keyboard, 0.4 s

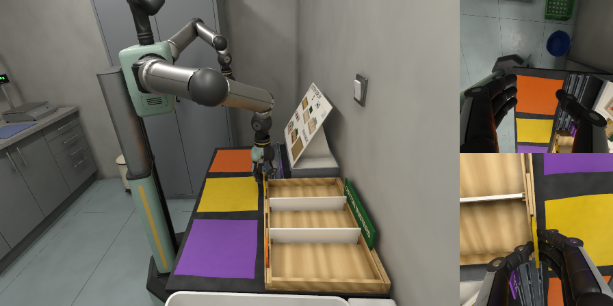R 73 571 878, -2 100 0, -99 -2 10, 1, tips 0 -11 144, 23 8 146, 0 8 147, -23 8 147. L -46 411 1451, 0 100 0, 99 0 -11, 65, tips 0 42 145, 23 -40 147, 0 -40 147, -23 -40 147. Base. Camera 682, -5 45 89, 99 11 0

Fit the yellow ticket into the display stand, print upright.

R> d5 f6 s1 i1 j3 x1 L> x1
